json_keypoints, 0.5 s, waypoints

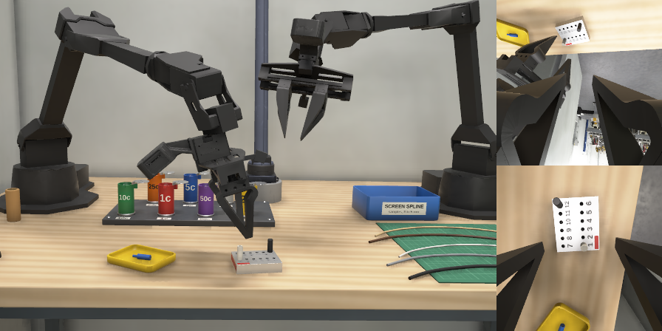R 433 -55 914, -2 27 -96, 99 14 2, 66. L 350 28 1042, 53 -24 -82, 27 96 -11, 24. Camera 1092 -71 1106, -99 4 -16, 3 100 2
{"right": {"points": [434.5, -86.9, 1029.9, 390.1, -61.0, 913.3, 475.2, -48.5, 915.4]}, "left": {"points": [286.6, 56.6, 1140.3, 355.8, 49.1, 1040.1, 344.0, 6.6, 1044.8]}}

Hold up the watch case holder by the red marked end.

{"right": {"points": [435.0, -90.4, 979.6, 388.5, -65.6, 863.5, 473.7, -53.9, 863.8]}, "left": {"points": [286.9, 56.5, 1140.5, 355.8, 49.1, 1040.1, 344.0, 6.6, 1044.9]}}
